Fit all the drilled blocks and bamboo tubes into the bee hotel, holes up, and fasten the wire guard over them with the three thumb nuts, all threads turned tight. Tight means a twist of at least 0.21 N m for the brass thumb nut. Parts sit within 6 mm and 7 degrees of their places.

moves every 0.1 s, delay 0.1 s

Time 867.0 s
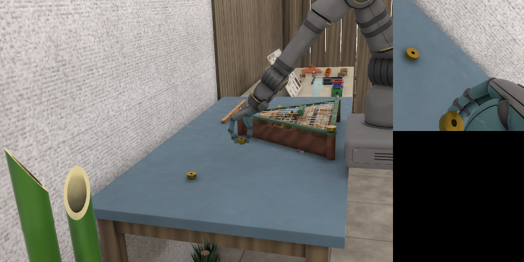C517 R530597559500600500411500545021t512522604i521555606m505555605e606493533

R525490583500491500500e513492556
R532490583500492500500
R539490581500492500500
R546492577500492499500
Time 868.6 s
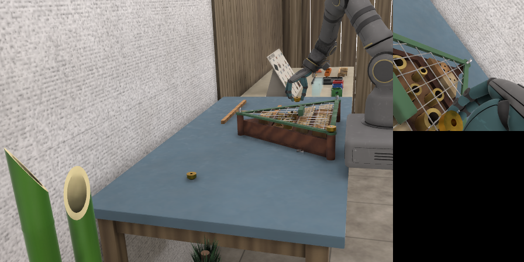C517 R594587640500600500401500512021t513522605i521556606m505555605e616495576

R578494540500493499500
R578495539500494499500
R575498537500494499500
R564503531500495500500
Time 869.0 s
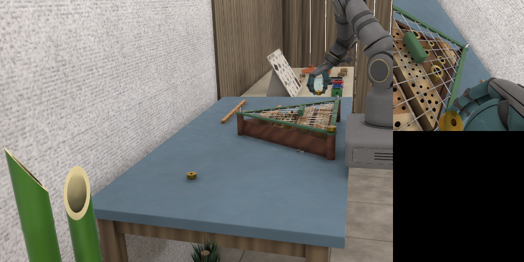C517 R618585653500600500400500504021t513522605i521556606m505555605e621503589

R549508523
R530508514
R515505507
hold
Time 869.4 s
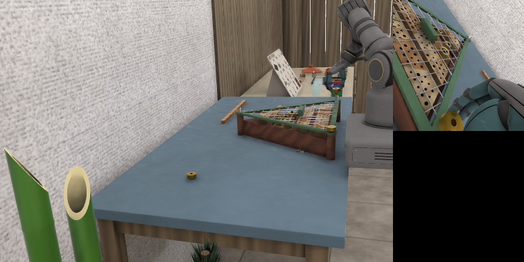C517 R636587661500600499400500500021t513522605i521556606m505555605e629512599

hold
hold
hold
R499500500499500499500
R499501500498500498500
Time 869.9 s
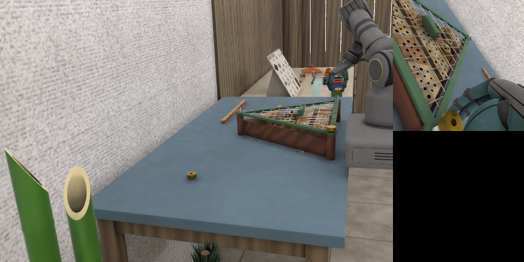C517 R637587662500600499400500500021t513522605i521556606m505555605e630513600

R499503500
R499504500
R499506500
R499507500
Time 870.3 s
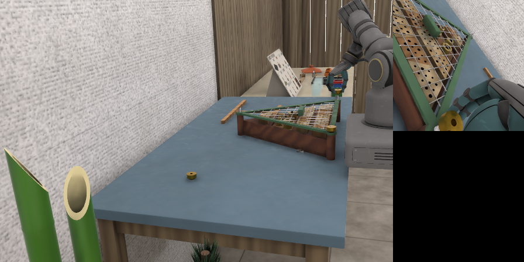C517 R637588662502600498400502500021t513522605i521556606m505555605e630514600

R499507499
R499507499
R499507499
R499499500t502521493i498486496m500492497
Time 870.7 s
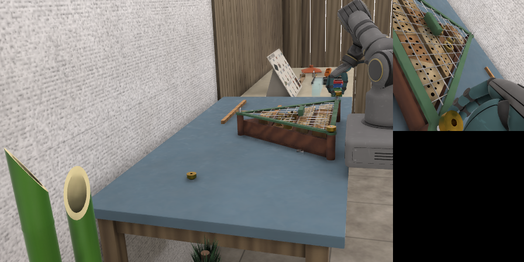C517 R637590662502600498400502500021t513522604i520555606m505554605e629514601

hold
hold
hold
hold
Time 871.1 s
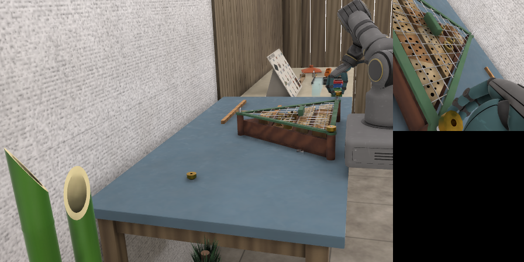C517 R637590662502600498400502500021t513521604i521555606m506555605e629514601

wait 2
R499498500
R499496500
R499494500
R499494499
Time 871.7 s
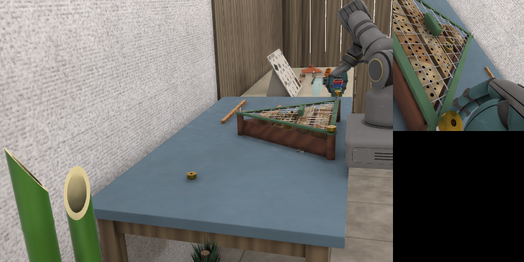C517 R637589662502600498400502500021t513521604i521555606m506555605e629514601

R499497499
R499501499
R499505500
R499506500
